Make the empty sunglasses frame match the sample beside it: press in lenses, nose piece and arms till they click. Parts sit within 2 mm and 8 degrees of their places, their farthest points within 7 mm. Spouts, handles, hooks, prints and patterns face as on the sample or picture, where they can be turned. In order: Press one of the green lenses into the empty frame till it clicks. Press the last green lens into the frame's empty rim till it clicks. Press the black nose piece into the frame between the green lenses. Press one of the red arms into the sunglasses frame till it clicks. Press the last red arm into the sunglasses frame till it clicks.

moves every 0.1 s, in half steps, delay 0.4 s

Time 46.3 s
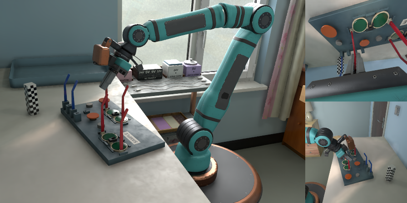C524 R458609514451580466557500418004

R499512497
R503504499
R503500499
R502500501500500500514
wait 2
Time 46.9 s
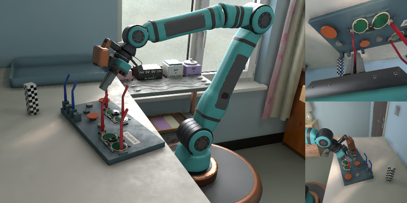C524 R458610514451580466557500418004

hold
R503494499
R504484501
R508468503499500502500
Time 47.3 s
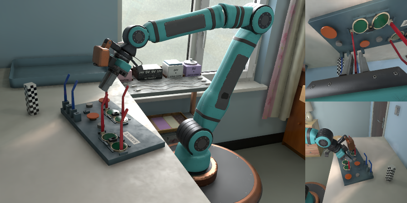C524 R458610514451580466557500418018

R517438511498500503500
R528410519497500505540
R543392529494500508540
R550390534492500512540
R546410532492500512540
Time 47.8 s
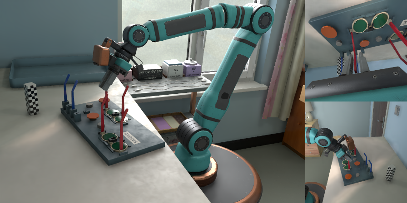C524 R458609514451580466557500418018

R536434525494500508540
R521460515497500505521
hold
hold
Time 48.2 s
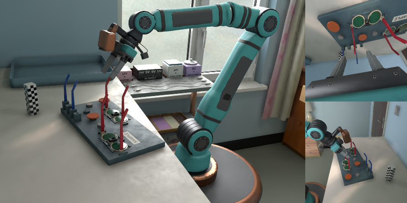C524 R462597517449578465557500418060

hold
hold
hold
hold
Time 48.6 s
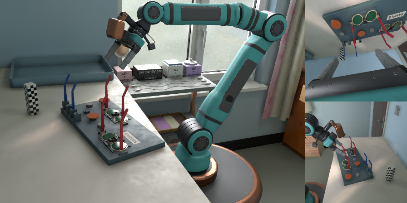C524 R467587521445575462557500418109

R500500500
hold
hold
hold
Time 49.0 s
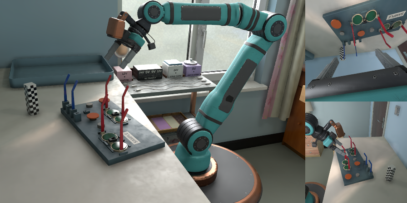C524 R468586521445575462557500418109

hold
hold
hold
hold
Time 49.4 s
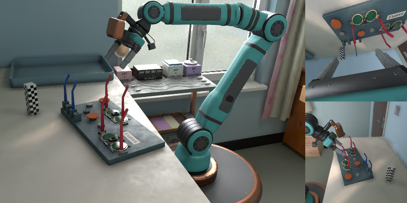C524 R468586521445575462557500418109

done
